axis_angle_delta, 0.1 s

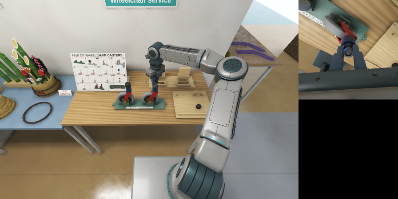R 609 113 219, 0 0 -100, 60 -80 0, 18. Base. Head 0 51. Camera -1 150 798, 63 0 -78, 0 -100 0

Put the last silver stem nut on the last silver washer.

position: 0.0 -0.1 -0.1; rotation: -0.01 0.01 -1.00 3.2; gripper: 0.0
base: 0.0 0.0 0.0
